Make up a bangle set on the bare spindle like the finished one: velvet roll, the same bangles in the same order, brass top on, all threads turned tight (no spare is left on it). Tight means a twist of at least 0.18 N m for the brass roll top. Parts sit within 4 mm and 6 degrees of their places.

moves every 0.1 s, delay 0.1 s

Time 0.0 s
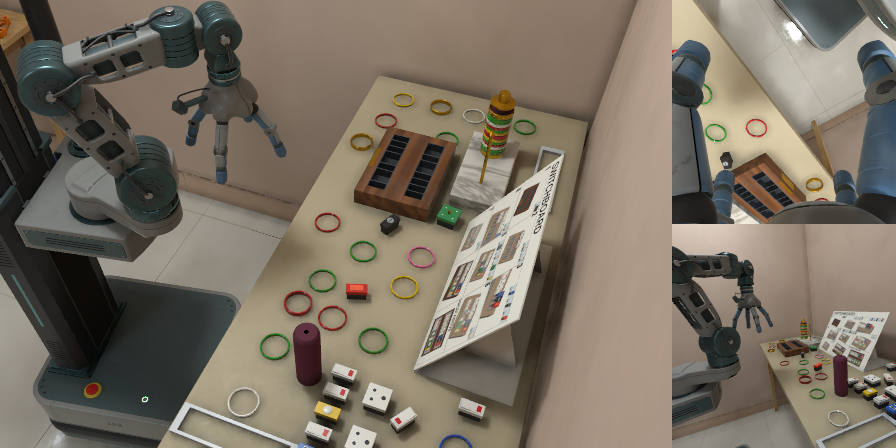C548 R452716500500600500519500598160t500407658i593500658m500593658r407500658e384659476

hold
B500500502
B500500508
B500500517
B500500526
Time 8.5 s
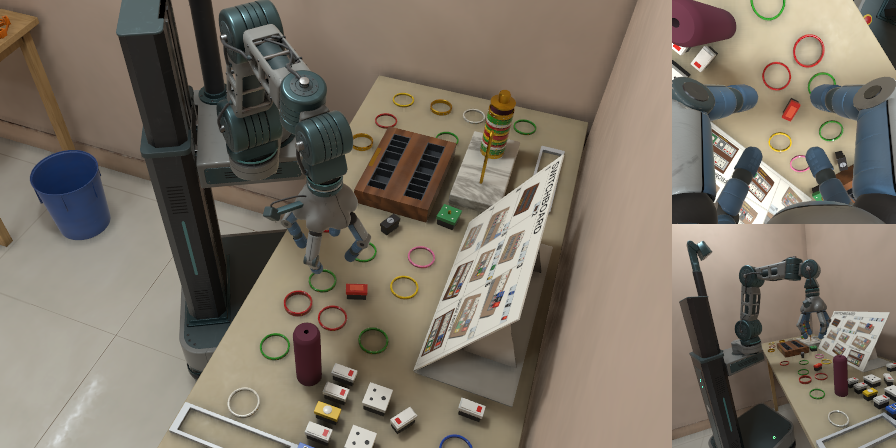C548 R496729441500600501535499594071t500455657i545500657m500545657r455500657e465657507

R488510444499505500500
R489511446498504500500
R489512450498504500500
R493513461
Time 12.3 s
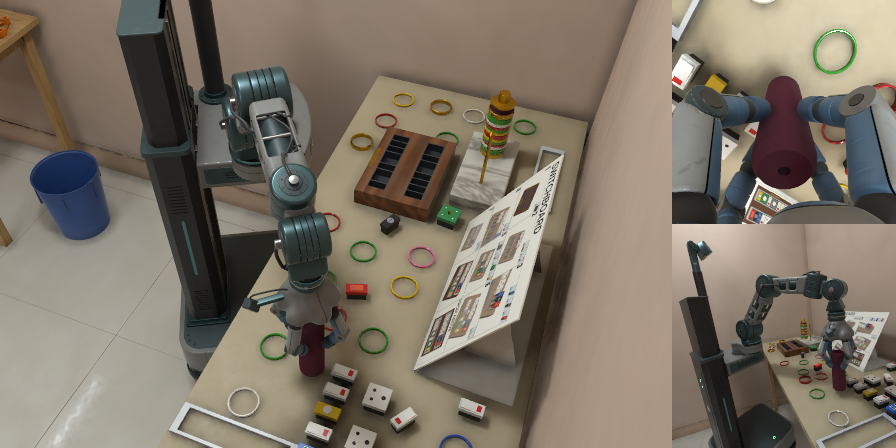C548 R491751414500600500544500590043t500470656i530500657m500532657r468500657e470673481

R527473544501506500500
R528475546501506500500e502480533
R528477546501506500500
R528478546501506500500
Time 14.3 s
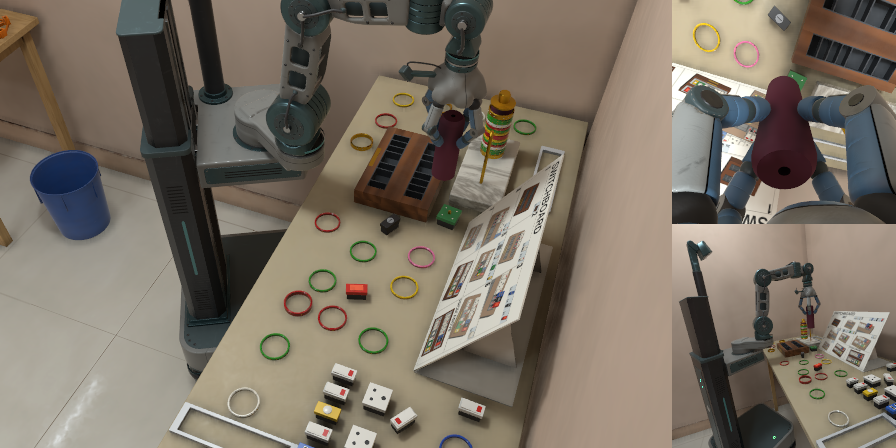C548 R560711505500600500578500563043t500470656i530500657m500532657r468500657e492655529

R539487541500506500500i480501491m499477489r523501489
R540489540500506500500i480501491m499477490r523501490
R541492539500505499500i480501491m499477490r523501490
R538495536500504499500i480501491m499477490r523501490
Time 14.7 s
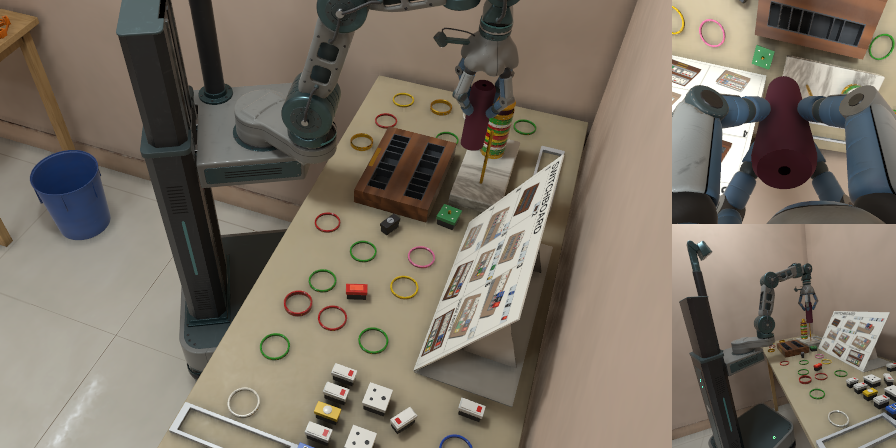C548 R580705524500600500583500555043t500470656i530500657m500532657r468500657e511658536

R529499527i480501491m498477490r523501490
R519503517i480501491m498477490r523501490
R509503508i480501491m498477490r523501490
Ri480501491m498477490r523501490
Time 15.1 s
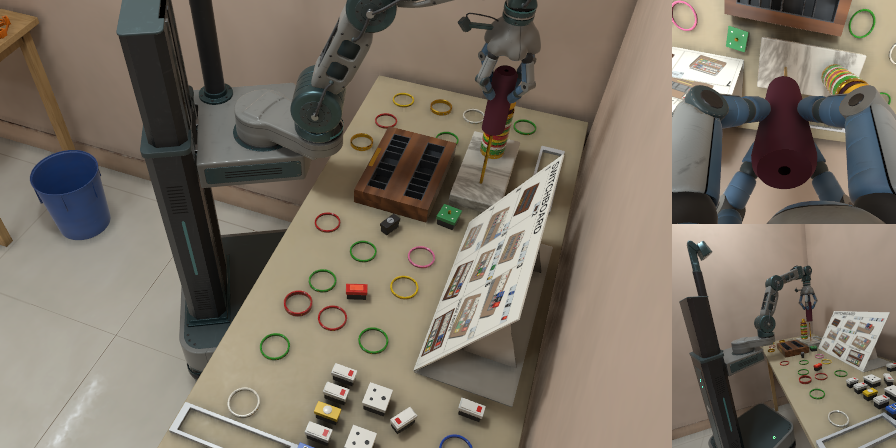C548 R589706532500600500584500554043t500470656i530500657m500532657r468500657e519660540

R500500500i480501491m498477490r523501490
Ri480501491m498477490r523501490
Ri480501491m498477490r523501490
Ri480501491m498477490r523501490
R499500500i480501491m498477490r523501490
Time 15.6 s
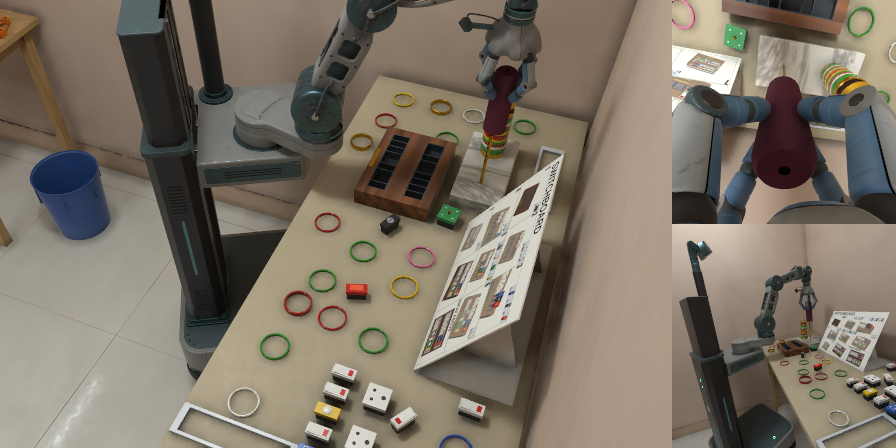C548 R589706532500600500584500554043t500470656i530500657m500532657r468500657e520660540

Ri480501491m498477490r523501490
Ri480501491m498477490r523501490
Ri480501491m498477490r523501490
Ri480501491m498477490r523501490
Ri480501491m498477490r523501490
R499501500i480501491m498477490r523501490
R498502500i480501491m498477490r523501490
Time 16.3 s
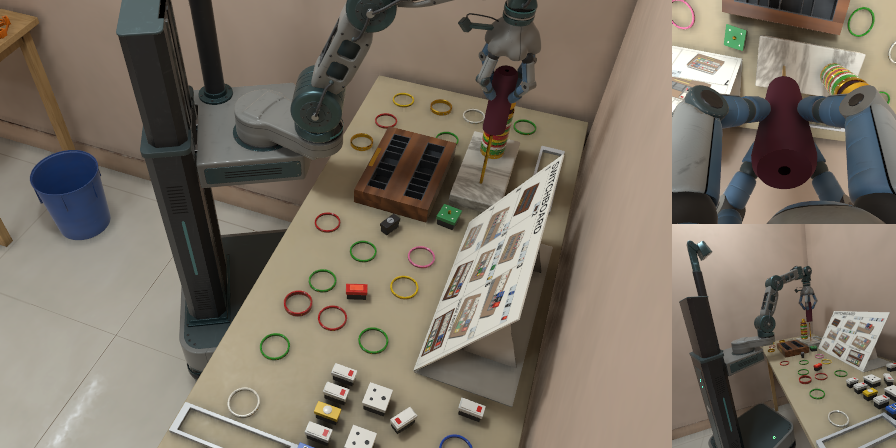C548 R589706532500600500584500554043t500470656i530500657m500532657r468500657e520660540

R498504501i480501491m498477489r523501489
R499505501i480501491m498477489r523501489
R500505500i480502491m498477489r523502490
R500505500i480502491m498477490r523502490
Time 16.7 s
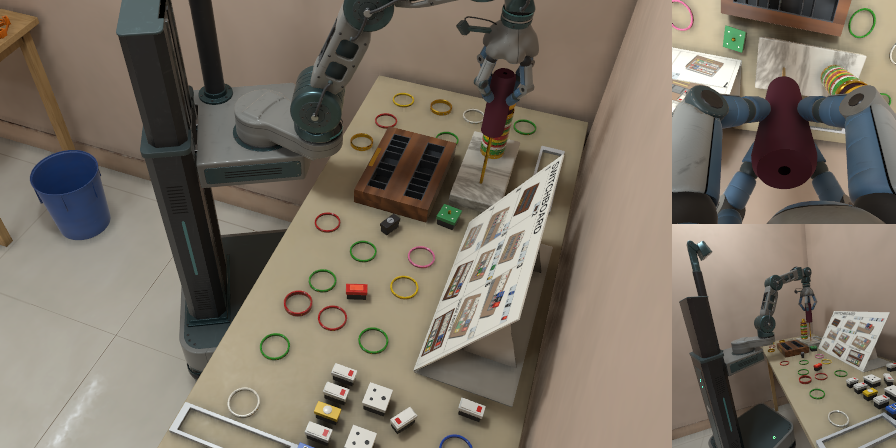C548 R588708533500600500584500554043t500470656i530500657m500532657r468500657e518660540

R500505500i480502491m498477490r523502490
Ri480502491m498477490r523502490
Ri480502491m498477490r523502490
Ri480502491m498477490r523502490
Ri480502491m498477490r523502490
R500505500i480502491m498477490r523502490
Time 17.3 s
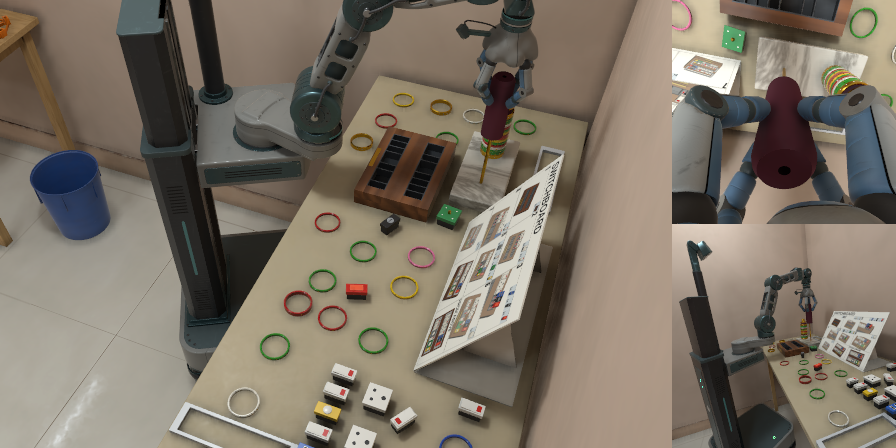C548 R588709532500600500584500554043t500470657i530500657m500532657r468500657e518660540

R500515500i480502491m498477490r523502490
R500525500i480502491m498477490r523502490
R500531500i480502491m498477490r523502490
R500535500i480502491m497477490r523502490e497501494
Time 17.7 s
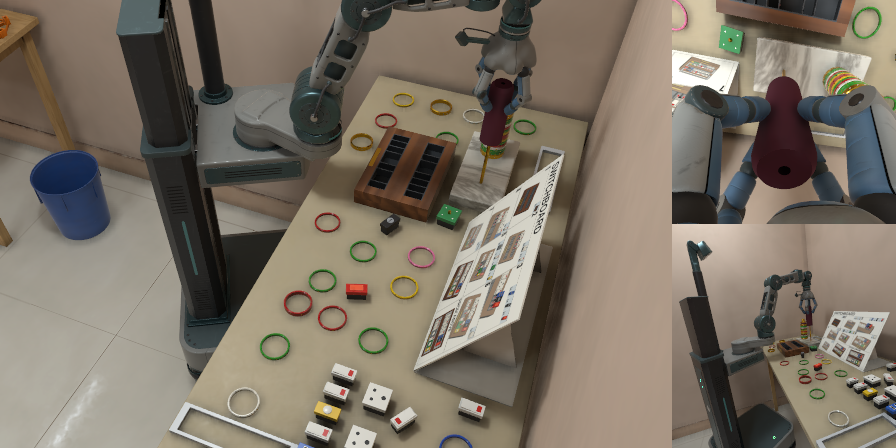C548 R588715532500600500584500554043t500470657i530500657m500532657r468500657e517659539

R499536500i480502491m497477490r523502490
R499536499i480502491m497477490r523502490
R500536500i480502491m497477490r523502490
R500535500i480502491m497477490r523502490
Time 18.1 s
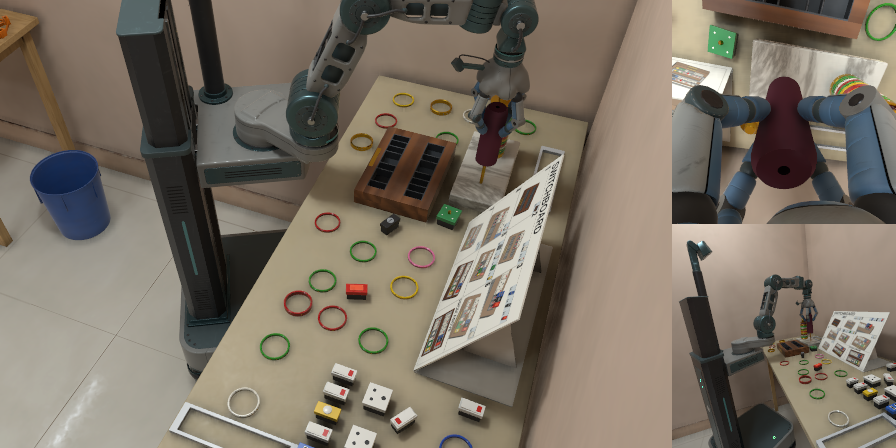C548 R588731532500600500584500554043t500470657i530500657m500532657r468500657e516660537

R499532500t500512496i480502491m497477490r523502490
R499526500i480502491m497477490r523502490
R500518500i480502491m497477489r523502489
R500510500t500507498i490501496m499488496r512501496
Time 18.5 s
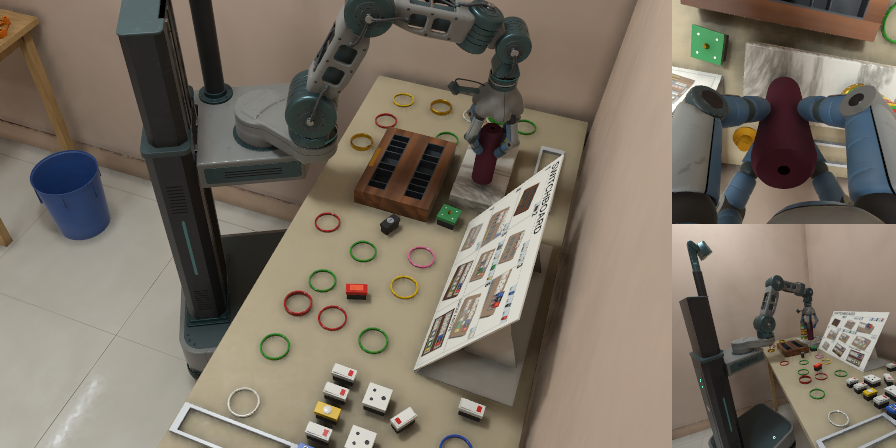C548 R588745532500600500584500554043t500470657i530500657m500532657r468500657e518661537

Rt500500499i499500500m500501500r500500501
Rt500498500i502500500m500502500r498500500
Rt500496500i504500500m500504500r496500500
Rt500491500i509500500m500508500r492500499
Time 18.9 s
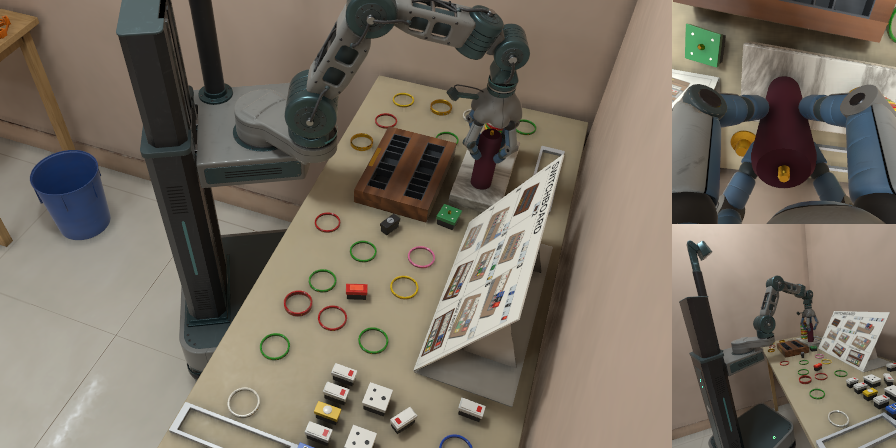C548 R588747532500600500584500554049t500467657i533500657m500535657r465500658e519661537

Rt500491500i509500500m500508500r492500499
Rm500505500r495500500
hold
hold
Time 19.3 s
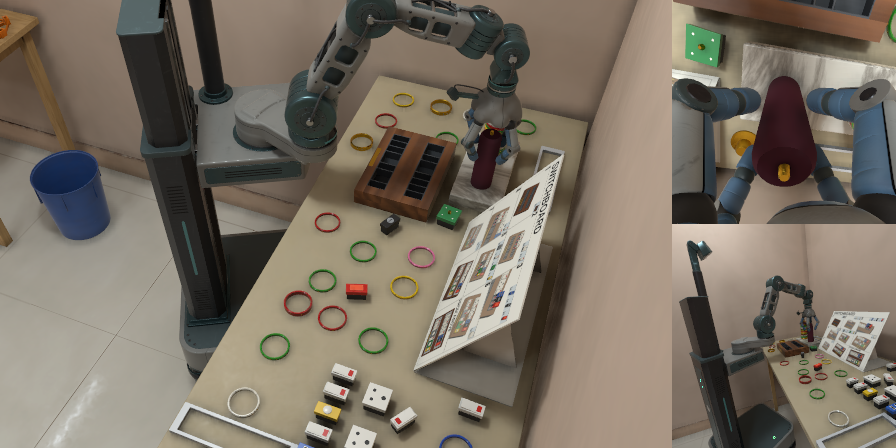C548 R588747532500600500584500554065t500458657i542500657m500542657r458500657e519661537

hold
R500488500
R500474500
R499463502
R497460505
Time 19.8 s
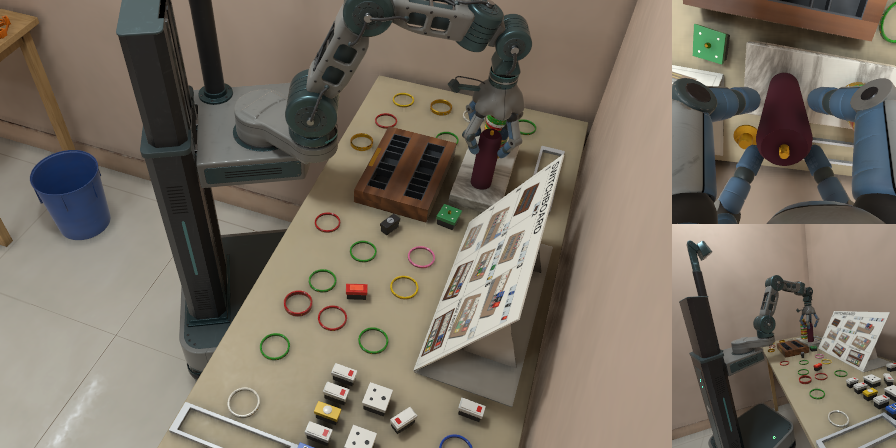C548 R588740532500600500584500554065t500458657i542500657m500542657r458500657e518661537

R494467512500501501500
R490477521
R485489533500501500500
R481498544500501500500
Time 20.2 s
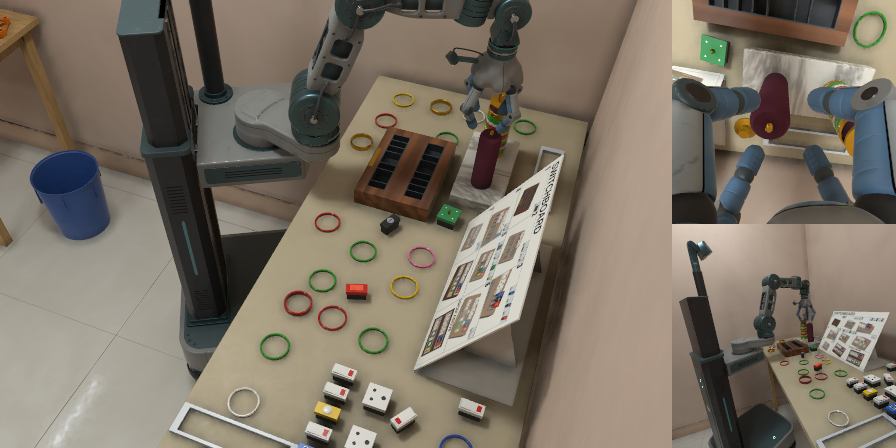C548 R584727541500600500585500553065t500458657i542500657m500542657r458500657e512657541

R481507550
R484514553500501501500
R486519553
R488522552501501500500e502500513
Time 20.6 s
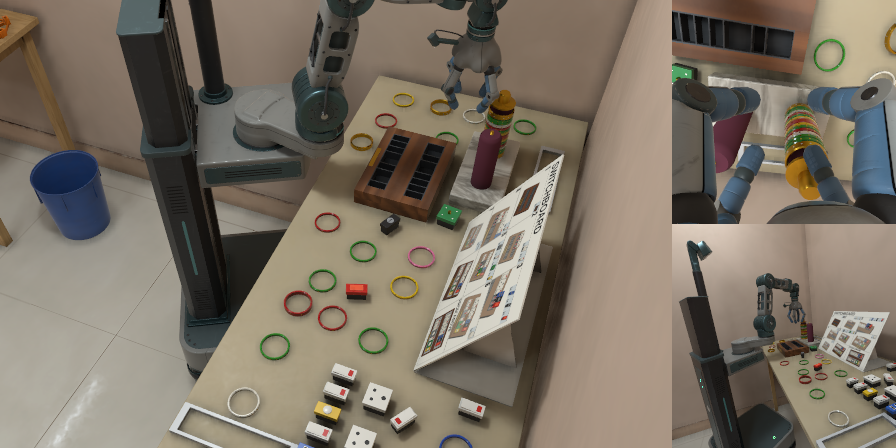C548 R578731560500600499586500552065t500458657i542500657m500542657r458500657e508656546

R490525551501501500500e506502514
R491526550501501500500
R493528551501501500500
R495529550
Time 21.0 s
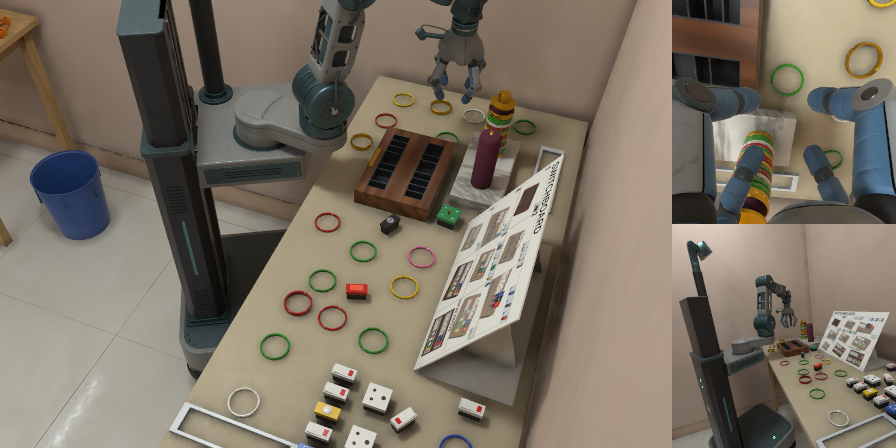C548 R574742582500600500587500550065t500458657i542500657m500542657r458500657e510656553

R498531548500501500500
R500532547500502500500
R501534545
R502534541
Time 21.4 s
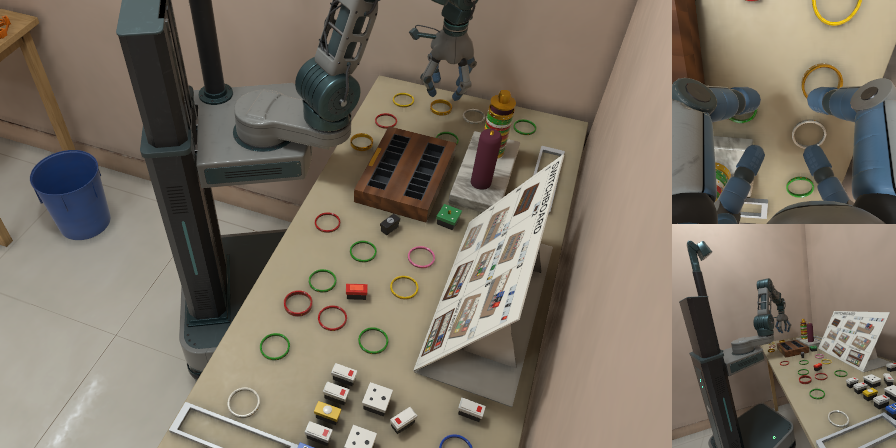C548 R573756603499600499588501548065t500458657i542500657m500542657r458500657e518659566

R503530530
R503523519
R502512508
R501504502
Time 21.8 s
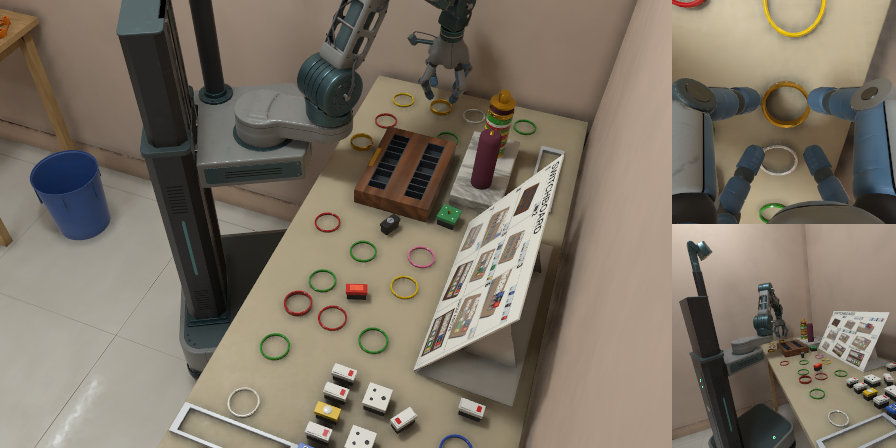C548 R575767614500600499588501548065t500458657i542500657m500542657r458500657e526664578

hold
hold
R500510500
R500521500
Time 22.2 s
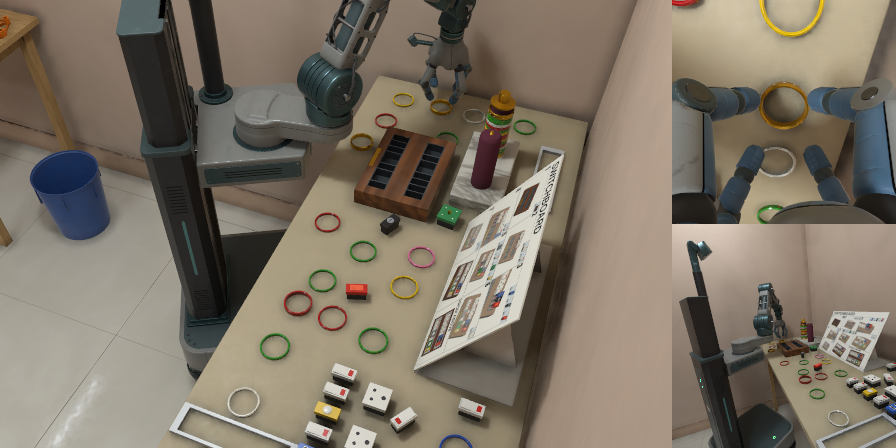C548 R575768614500600500588500548065t500458657i542500657m500542657r458500657e526664577

R499525499500501500500
R499521499
R500515499
R500510500t500504500i496500500m500495500r505500500
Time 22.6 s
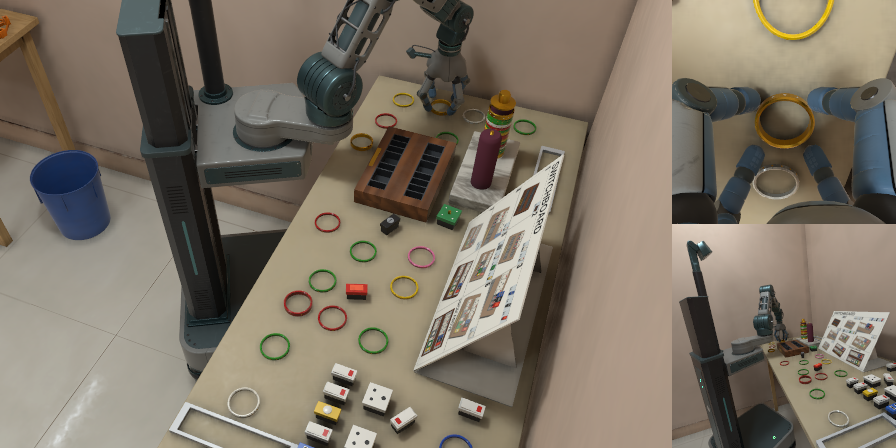C548 R574777614500600500588500547065t500458657i542500657m500542657r458500657e529667580

R500506500
R500504500t500504500i496500500r505500500
Rt500504500i496500500m500496500r504500500
R500502500i496500500
R499501500t500501500i497500499m500496499r504500499
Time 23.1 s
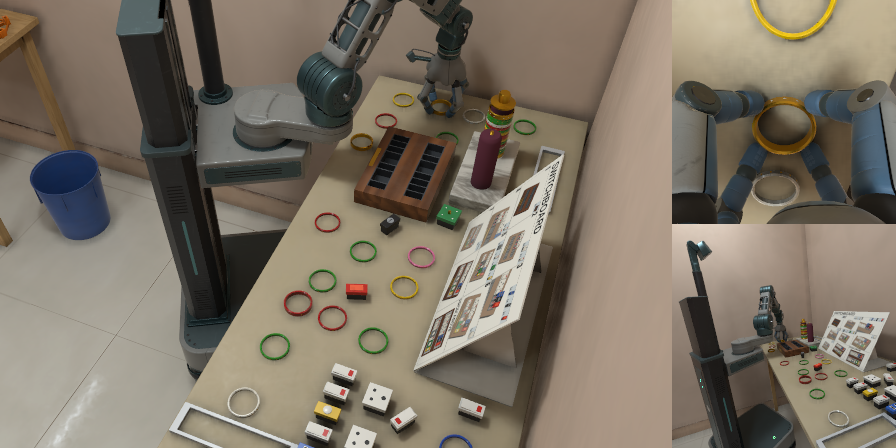C548 R575779614500600500588500547056t500463657i538500657m500538658r463500658e530668581

R499499499t500505498i491500497m500490497r510500497
R499489495t500509497i485500495m500484495r515500495
R499476490m500485495r515500495
R498464479500499500500
R497459468
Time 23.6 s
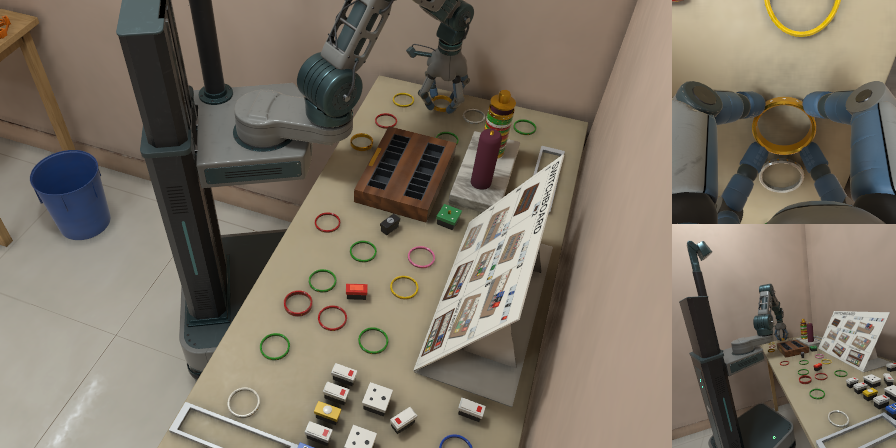C548 R574773611500600500588500548054t500464657i537500657m500536657r464500657e528666578

R498459460500499500500
R499461457500498501500
R501463455
R503465453e481494467
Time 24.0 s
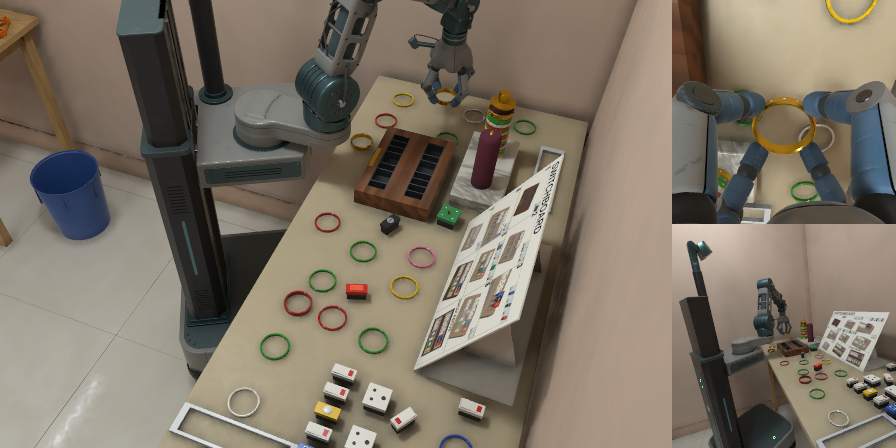C548 R573756595500600500587500550054t500464657i537500657m500536657r464500657e518659564

R505467451500499500500
R506468450
R508469451499499500500
R510471451499499501500
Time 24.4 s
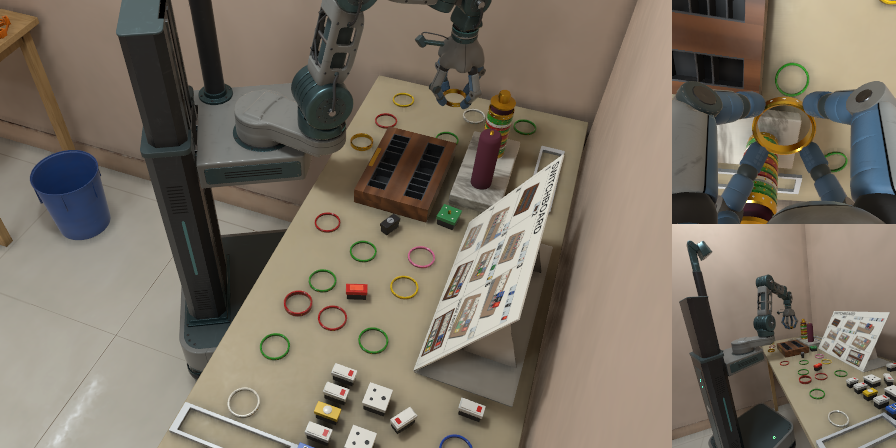C548 R575742574501600501586499551054t500464657i537500657m500536657r464500657e510657551

R512473449499499501500
R514475449
R516478449500499500500
R518482450500499500500
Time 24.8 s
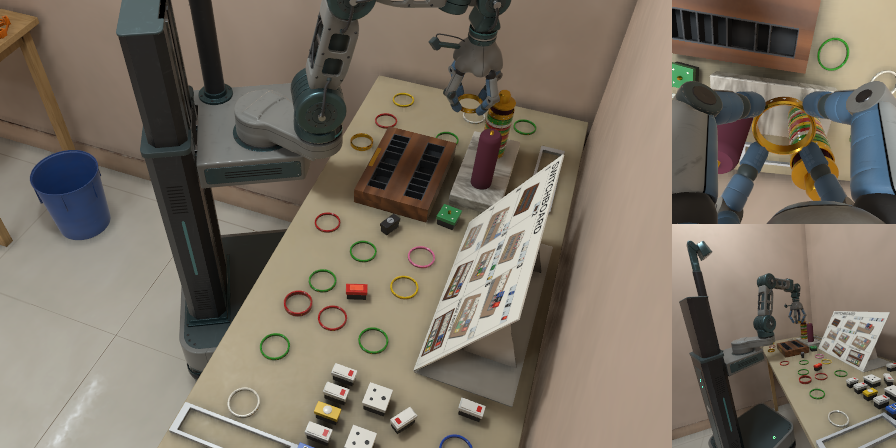C548 R580730553500600500585500552054t500464657i537500657m500536657r464500657e508656545

R519490454499499500500
R518497462499499500500
R513506475
R507511486
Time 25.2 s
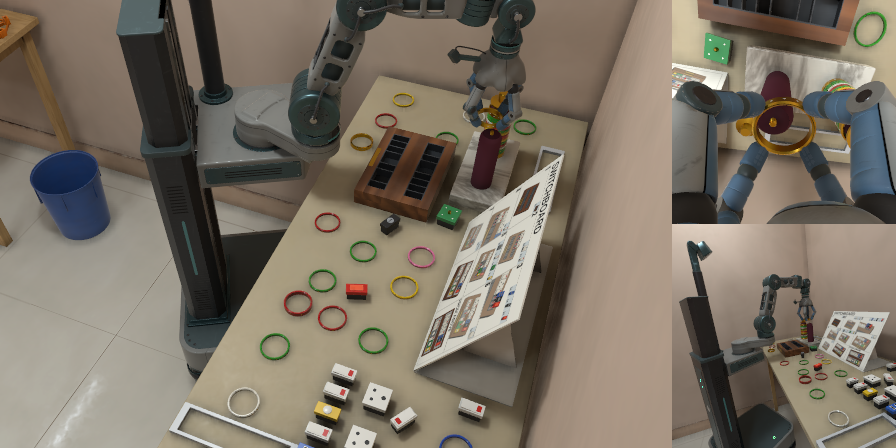C548 R587727535499600500584500554054t500464657i537500657m500536657r464500657e515659539

R503509495
hold
hold
hold
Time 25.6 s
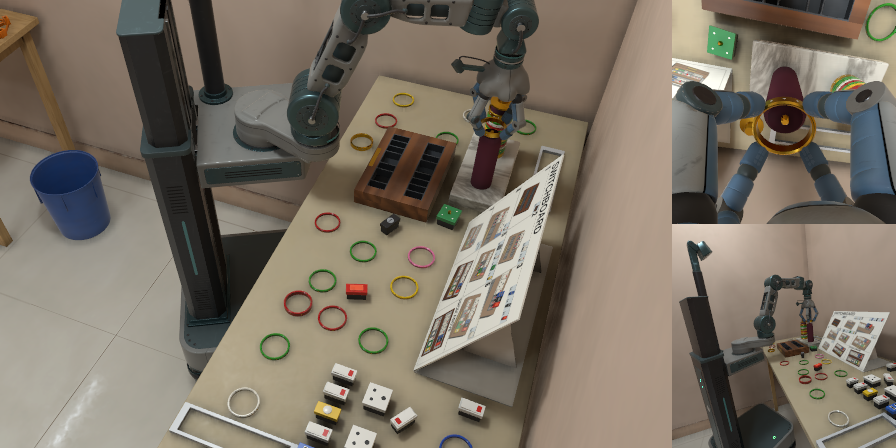C548 R588730532500600500584500554054t500464657i537500657m500536657r464500657e517660538

hold
R501508501
R501518501
R501526500
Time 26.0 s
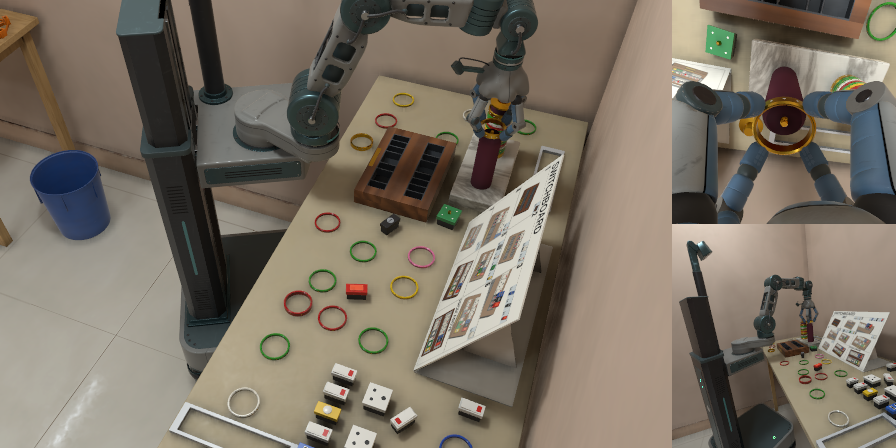C548 R588732532500600500584500554054t500464657i537500657m500536657r464500657e517660538

R500532500
R499540500
R500545500
R500540500
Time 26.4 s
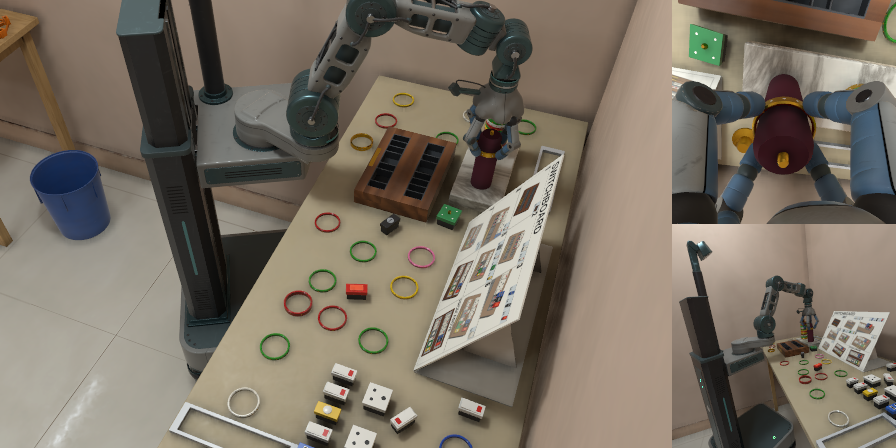C548 R588747532499600500584501554053t500464657i537500657m500536657r464500657e519661537

R500530500
R499516500
hold
hold
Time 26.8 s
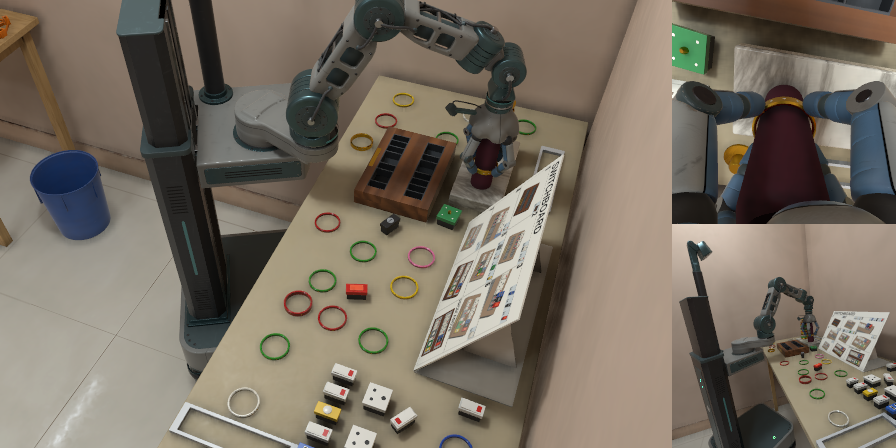C548 R588758532500600500584500554053t500464657i537500657m500536657r464500657e523663537

hold
R500500500i492500497r508500498
Rt500499501i501500502m500495500r501500501
Rt500483505i528500506m500518506r473500506
Rt500461505i563500497m500540505r439500498
Rt500451500i572500486m500548500r428500487
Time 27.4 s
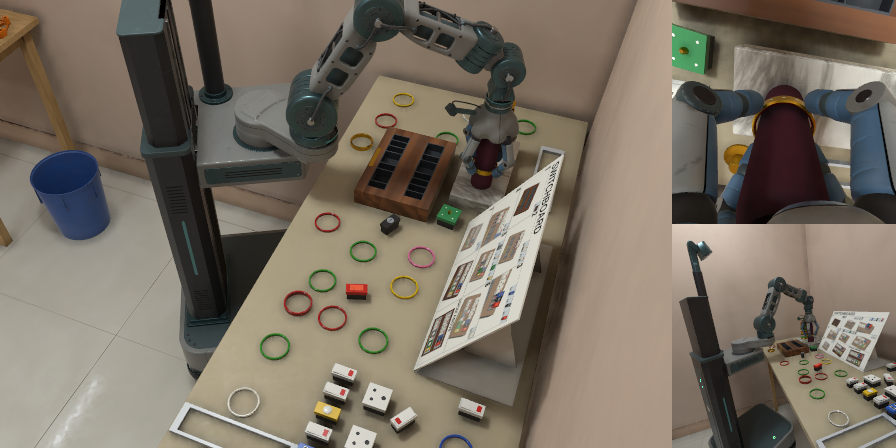C548 R588758532500600500584500554061t500459659i543500660m500539659r458500660e523663537

Rt500464496i554500481m500541495r445500481
Rt500481495
Ri513500490r486500490
Ri508500493r489500491
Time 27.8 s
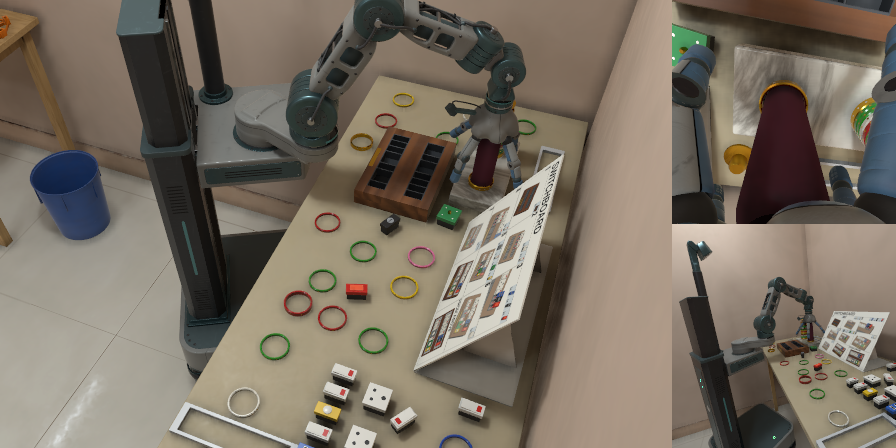C548 R588758532500600500584500554160t500409659i615500646m500589659r387500647e523663537

R500498500t500505500i507500494m500496499
R500487500t500512500m500489500e495499497
R500473500t500511500m500489500
R500458500t500510499m500490499
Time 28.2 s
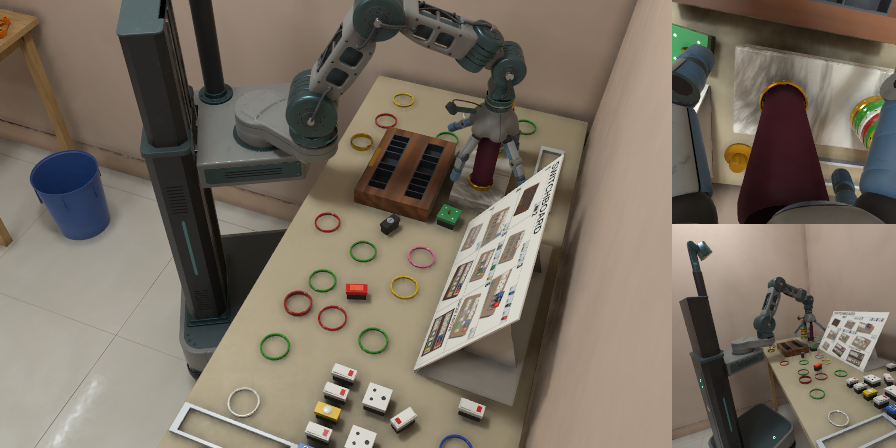C548 R588756533500600500584500554155t500414658i623500639m500588658r377500639e522663537

R500449500t500511499m500490499
R498450499t500511500m500490500
R494457495500501500500t500512500m500488500
R486468490500502500500t500513500m500488500
